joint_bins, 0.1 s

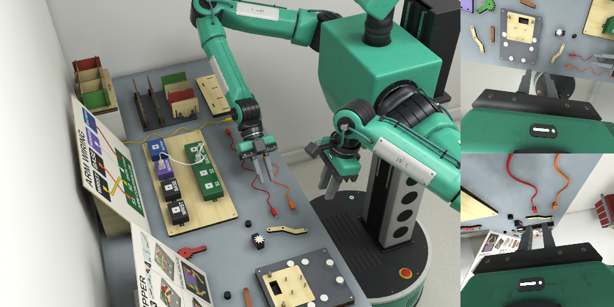R joints 106 22 -121 122 -103 14 16, 426 97 83, -2 75 -66, -100 -1 1, 21. L joints 149 82 -118 139 107 -96 55, 369 350 259, 23 -2 -97, -2 -100 2, 25. Torso joints 526. Base. Camera 802 1089 1143, -20 -72 -67, -95 32 -6

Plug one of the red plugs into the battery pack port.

124 127 130 126 126 129 128 48 131 141 130 123 127 114 115 58 128 128 128 128
